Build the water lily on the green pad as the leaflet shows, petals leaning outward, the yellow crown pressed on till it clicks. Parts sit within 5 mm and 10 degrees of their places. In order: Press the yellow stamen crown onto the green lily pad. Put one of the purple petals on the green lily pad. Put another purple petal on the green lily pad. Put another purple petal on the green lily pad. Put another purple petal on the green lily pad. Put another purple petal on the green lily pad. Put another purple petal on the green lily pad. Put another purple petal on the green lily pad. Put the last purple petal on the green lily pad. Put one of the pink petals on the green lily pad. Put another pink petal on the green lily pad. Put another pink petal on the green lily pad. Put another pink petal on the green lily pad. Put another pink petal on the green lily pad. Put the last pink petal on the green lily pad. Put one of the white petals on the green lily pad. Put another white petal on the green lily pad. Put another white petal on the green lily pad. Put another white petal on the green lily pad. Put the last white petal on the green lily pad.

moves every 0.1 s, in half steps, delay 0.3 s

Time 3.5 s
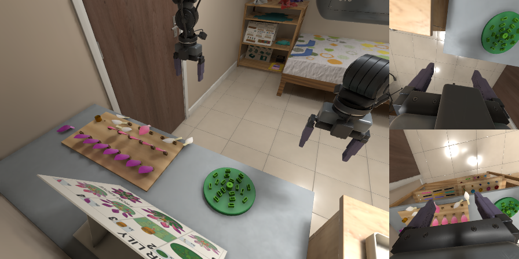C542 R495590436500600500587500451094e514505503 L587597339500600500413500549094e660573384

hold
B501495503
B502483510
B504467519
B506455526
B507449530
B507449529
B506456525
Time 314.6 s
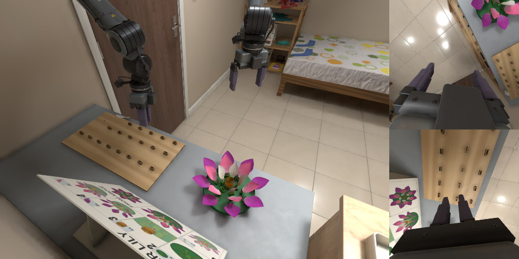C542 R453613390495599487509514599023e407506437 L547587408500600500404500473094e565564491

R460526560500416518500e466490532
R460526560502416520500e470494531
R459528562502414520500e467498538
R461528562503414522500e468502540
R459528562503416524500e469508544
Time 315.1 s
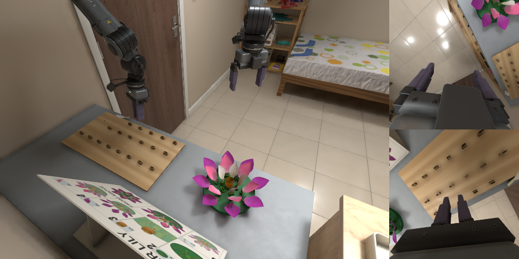C542 R441621407492598481432509573020e396505446 L547587408500600500404500473094e565564491

R460526560503416524500e469506546
R458526561505416523500e468502548
R460526560506416525500e472504547
R460528560506416525500
R460528560506416527500
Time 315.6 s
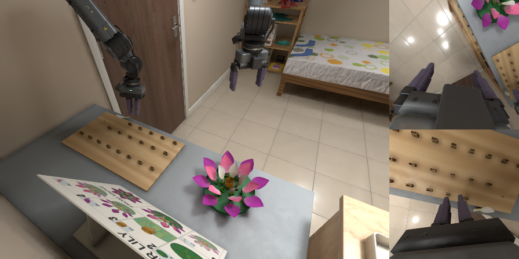C542 R430628424488596475401488501020e388506457 L547587408500600500404500473094e565564491

R460526558506420527500e484504536
R466524551505430523500e487506532
R470522541505442521500e492504518
R479520525503458516500
R487520513502474510500
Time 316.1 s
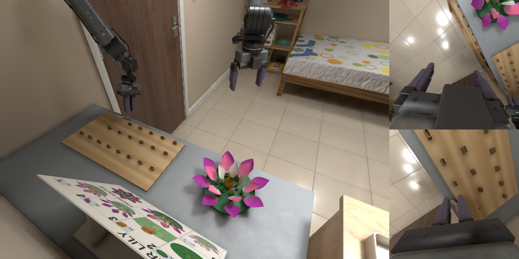C542 R419636440485594470433468433020e382507468 L547587408500600500404500474094e565564491

R493516504501486504500
R496510501e501508504
R500506498
R500504500
hold
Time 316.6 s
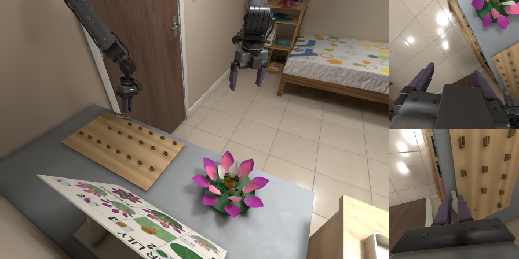C542 R414641445484593468459464416020e382509469 L547587408500600500404500473094e565564491

hold
R497512495
R496526491498498500500
R498526490
R496522493
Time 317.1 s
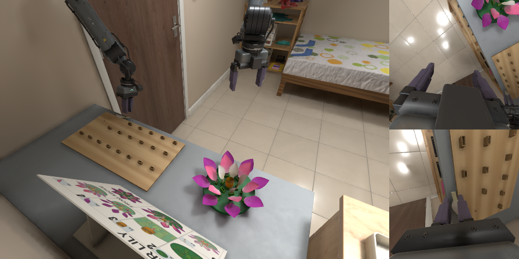C542 R414642444484593468459464416020e382510470 L547587408500600500404500473094e565563491

R496520491
R498518492
R499510496
R500504500
hold
